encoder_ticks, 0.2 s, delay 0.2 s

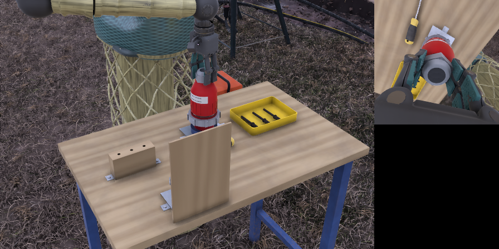R joints 111 50 73 122 -79 -82 151, 613 -167 226, 0 0 -100, -99 -13 0, 50. Torso joints 732. Base. Camera 1723 -943 913, -71 45 -54, 55 84 -2
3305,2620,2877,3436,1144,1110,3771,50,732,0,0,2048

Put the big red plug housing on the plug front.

3305,2620,2876,3436,1144,1110,3770,68,732,0,0,2048
